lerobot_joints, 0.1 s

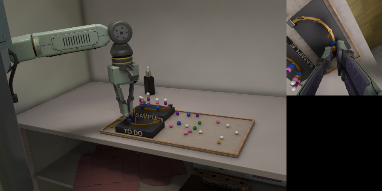R joints -44 94 86 103 85 93 76, 721 -71 80, 0 0 -100, -70 71 0, 9. Torso joints 488. Base. Camera -147 -409 431, 90 29 -32, 28 -96 -8
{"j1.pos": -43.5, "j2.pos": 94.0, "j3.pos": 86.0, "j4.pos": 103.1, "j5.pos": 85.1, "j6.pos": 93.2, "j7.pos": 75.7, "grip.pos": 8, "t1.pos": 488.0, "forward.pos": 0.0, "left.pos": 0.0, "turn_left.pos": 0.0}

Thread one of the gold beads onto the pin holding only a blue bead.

{"j1.pos": -43.6, "j2.pos": 93.2, "j3.pos": 86.8, "j4.pos": 103.3, "j5.pos": 86.1, "j6.pos": 92.5, "j7.pos": 75.6, "grip.pos": 7, "t1.pos": 488.2, "forward.pos": 0.0, "left.pos": 0.0, "turn_left.pos": 0.0}
